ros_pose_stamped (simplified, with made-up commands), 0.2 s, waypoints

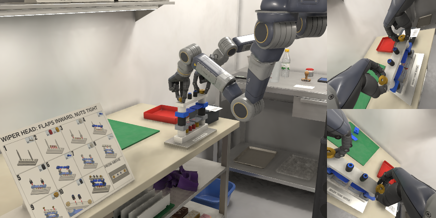R 519 -143 1088, -1 -1 -100, 100 3 -1, 22, tips 16 28 124, 24 64 125, 5 65 125, -10 40 59, -21 40 53. L 520 36 1088, 0 0 -100, -80 59 0, 22, tips 13 -27 124, 24 -63 125, 7 -64 125, -9 -40 61, -21 -39 55. Base. Camera -316 1422 1509, 54 -80 -28, -83 -56 0
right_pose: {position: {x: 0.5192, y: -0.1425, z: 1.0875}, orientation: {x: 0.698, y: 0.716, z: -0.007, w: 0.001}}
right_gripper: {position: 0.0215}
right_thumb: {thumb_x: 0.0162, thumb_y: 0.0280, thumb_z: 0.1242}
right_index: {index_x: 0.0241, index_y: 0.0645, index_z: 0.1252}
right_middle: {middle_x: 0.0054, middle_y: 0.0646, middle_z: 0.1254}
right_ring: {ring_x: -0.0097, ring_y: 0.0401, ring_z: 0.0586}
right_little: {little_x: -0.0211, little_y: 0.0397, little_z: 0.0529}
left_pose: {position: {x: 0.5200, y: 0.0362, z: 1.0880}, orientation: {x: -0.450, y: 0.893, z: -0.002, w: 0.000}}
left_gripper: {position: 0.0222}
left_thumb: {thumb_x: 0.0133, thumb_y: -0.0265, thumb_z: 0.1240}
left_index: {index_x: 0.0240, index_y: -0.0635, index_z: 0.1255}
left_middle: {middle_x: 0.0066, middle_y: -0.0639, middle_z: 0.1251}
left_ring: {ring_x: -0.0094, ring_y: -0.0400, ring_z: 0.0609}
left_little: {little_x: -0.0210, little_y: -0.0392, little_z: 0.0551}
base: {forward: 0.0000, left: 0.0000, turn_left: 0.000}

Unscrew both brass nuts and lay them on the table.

right_pose: {position: {x: 0.5195, y: -0.1429, z: 1.0880}, orientation: {x: 0.549, y: 0.836, z: -0.003, w: -0.003}}
right_gripper: {position: 0.0071}
right_thumb: {thumb_x: 0.0149, thumb_y: 0.0419, thumb_z: 0.1203}
right_index: {index_x: 0.0229, index_y: 0.0577, index_z: 0.1233}
right_middle: {middle_x: 0.0056, middle_y: 0.0576, middle_z: 0.1229}
right_ring: {ring_x: -0.0097, ring_y: 0.0407, ring_z: 0.0574}
right_little: {little_x: -0.0211, little_y: 0.0406, little_z: 0.0518}
left_pose: {position: {x: 0.5198, y: 0.0347, z: 1.0884}, orientation: {x: -0.612, y: 0.791, z: -0.001, w: 0.001}}
left_gripper: {position: 0.0074}
left_thumb: {thumb_x: 0.0168, thumb_y: -0.0398, thumb_z: 0.1211}
left_index: {index_x: 0.0230, index_y: -0.0564, index_z: 0.1234}
left_middle: {middle_x: 0.0065, middle_y: -0.0588, middle_z: 0.1231}
left_ring: {ring_x: -0.0094, ring_y: -0.0401, ring_z: 0.0586}
left_little: {little_x: -0.0204, little_y: -0.0396, little_z: 0.0538}
base: {forward: -0.0001, left: 0.0000, turn_left: 0.000}
